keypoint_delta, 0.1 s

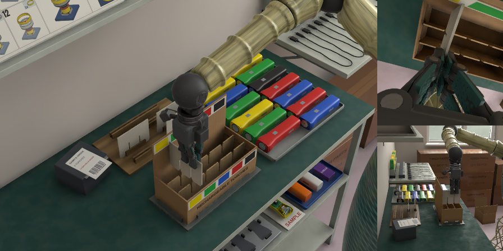R -2 1110 1040, 1 100 -1, 70 0 71, 2. Base. Camera 2108, -1 69 72, 100 1 0

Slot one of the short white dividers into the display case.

R500519501502500503496500497
